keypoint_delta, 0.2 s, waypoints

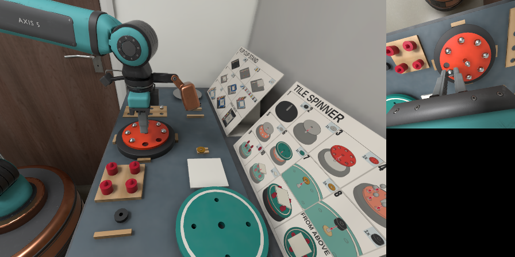R -119 315 427, 0 100 1, -13 -1 99, 16. Base. Camera 422, 4 59 81, 100 -7 0

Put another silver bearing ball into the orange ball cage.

R501527489500500503502501491 B500500500
